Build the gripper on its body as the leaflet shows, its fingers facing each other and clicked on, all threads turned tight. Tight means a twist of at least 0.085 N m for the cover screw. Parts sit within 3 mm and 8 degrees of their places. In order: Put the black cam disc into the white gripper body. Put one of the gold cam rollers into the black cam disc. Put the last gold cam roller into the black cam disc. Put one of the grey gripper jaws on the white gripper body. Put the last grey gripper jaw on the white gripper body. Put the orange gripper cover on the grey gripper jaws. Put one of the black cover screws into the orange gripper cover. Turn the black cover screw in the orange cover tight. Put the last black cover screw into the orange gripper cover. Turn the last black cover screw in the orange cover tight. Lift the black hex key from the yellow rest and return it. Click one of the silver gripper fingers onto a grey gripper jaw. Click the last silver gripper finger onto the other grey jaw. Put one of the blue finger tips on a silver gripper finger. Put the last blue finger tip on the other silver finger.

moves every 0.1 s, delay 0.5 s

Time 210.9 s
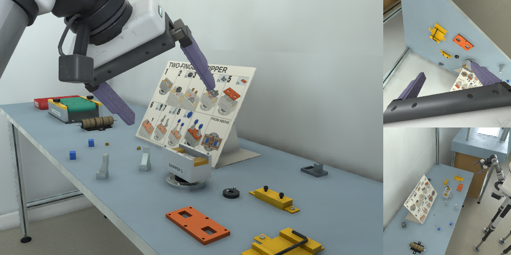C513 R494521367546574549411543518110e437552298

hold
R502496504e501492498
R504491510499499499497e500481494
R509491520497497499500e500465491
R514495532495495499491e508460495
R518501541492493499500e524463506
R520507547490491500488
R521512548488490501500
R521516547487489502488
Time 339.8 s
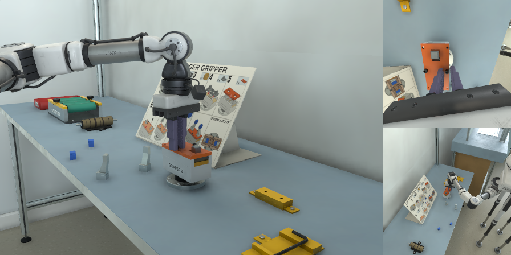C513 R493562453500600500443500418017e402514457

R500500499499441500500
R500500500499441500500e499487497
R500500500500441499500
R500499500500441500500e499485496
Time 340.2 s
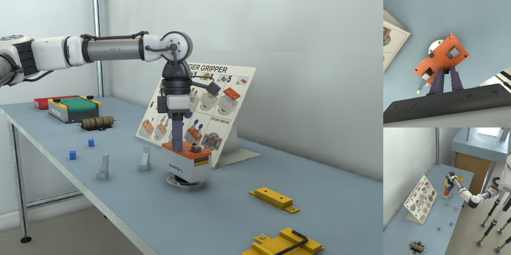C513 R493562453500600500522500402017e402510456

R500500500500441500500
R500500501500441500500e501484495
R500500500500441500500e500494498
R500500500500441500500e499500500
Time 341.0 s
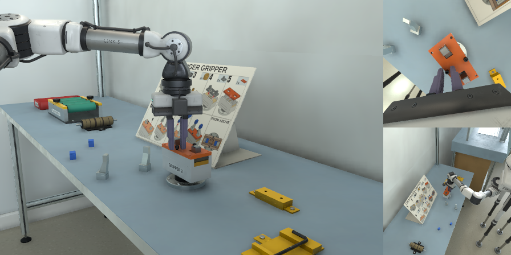C513 R493563453500600500595500532017e402499453

R500499500500517500500
R499499500500537500500e499509503
R499500500500550500500
R499500500500556500500e500513504
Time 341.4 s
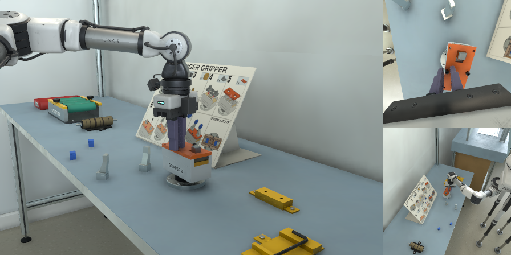C513 R493563453500600500551500586017e401498453

R499500500500559501500
R500500500500559501500e501511503
R500500500500559500500
R500500500500559500500e500513503
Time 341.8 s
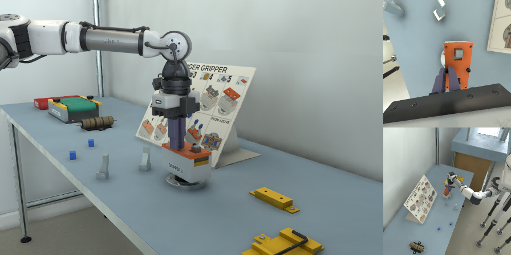C513 R493562452500600500574500567009e401499454

R499500500500559500500
R499500500500559500500e501510502
R499500500500559500500
R500500500501559500500e501510502
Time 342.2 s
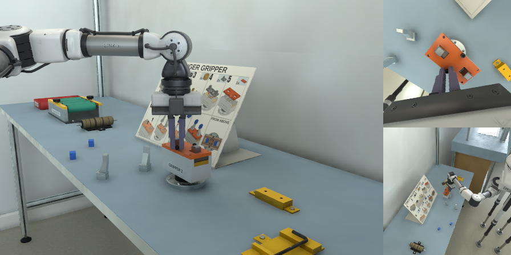C513 R493562453500600500600500492009e401505455

R500500500501559500500
R500500500500559500500e501506501
R499500500500559500500
R499500500500559500500
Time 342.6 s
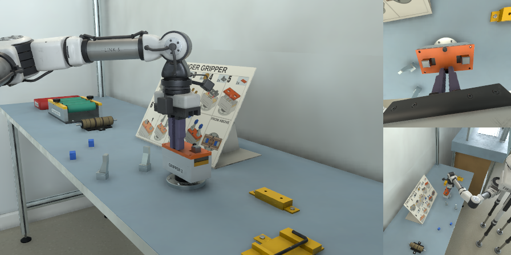C513 R493562453500600500569499427009e401510456

R500500500500560500500e502508501
R500499500500560500500
R500499500501559500500e500507501
R500499500500559500500
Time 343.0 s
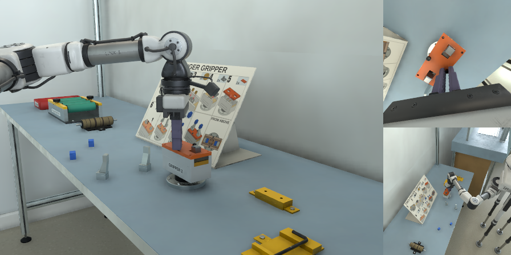C513 R493562453500600500482500402009e402514457

R499499500500559500500e501504500
R500499500500559500500
R500499500500559500500e499490499
R499499500500559500500e497487499
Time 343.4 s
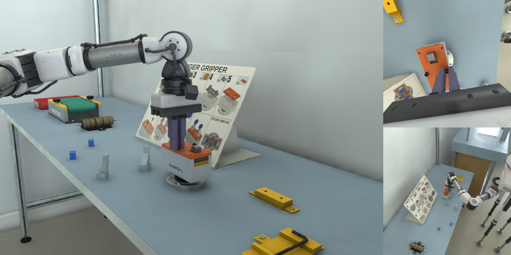C513 R493562453500600500414500448009e402518458

R499499500500559499500
R499499500500558500500e500504500
R499499500500555500500
R499499500500548500510
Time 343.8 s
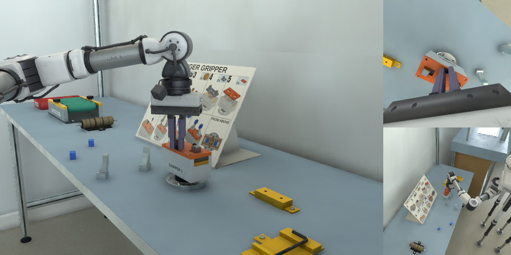C513 R493562453500600500404500529009e403520458

R499499500500529500508e501501500
R499499500500511500500
hold
R501501499500500500500
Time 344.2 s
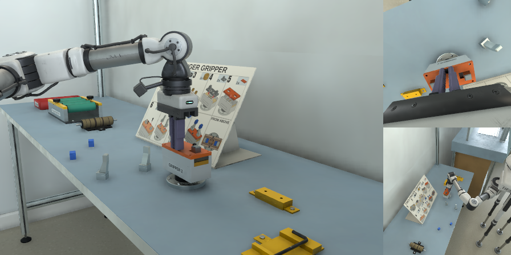C513 R493562453500600500456500590009e403519458

hold
R500500500
hold
hold
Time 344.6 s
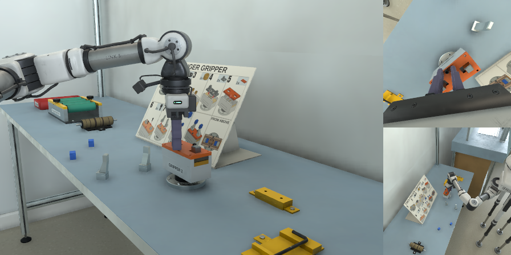C513 R492562453500600500490500599019e403520458

hold
hold
R500500500500481500500
R500500500500462500500e500494499
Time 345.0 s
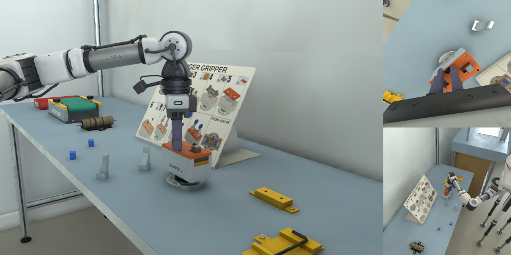C513 R492562453500600500490500599017e403520458

R500500500500449500500
R500500500500444500500e499491499
R500500500500441500500
R500500500500441500500e499491499
R500500500500441500500e498489498
R500499500500441500500
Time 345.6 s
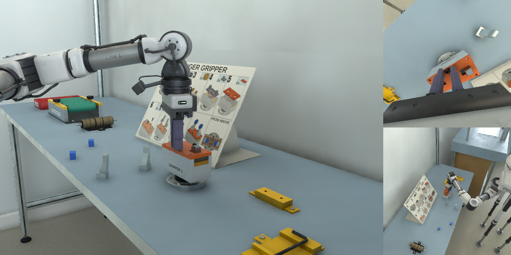C513 R492562453500600500465500594017e403519458

R500500500500441500500e499489498
R500500500500441500500
R500500500500441500500e498488498
R500500500500441500500
